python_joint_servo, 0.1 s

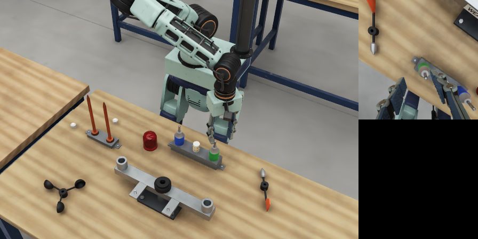R joints -157 -53 -96 128 -61 64 47, 307 245 152, 0 1 -100, 75 -66 -1, 54. Torso joints 428. Base. Camera 1195 609 1173, -61 -36 -71, -51 86 0
arm.servo_j([-2.735, -0.918, -1.669, 2.226, -1.071, 1.113, 0.818])
arm.gripper.move(0.054)
torso.move(0.428)
base.move(0.000, 0.000, 0.000)

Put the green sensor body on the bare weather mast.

arm.servo_j([-2.743, -0.927, -1.687, 2.234, -1.092, 1.099, 0.830])
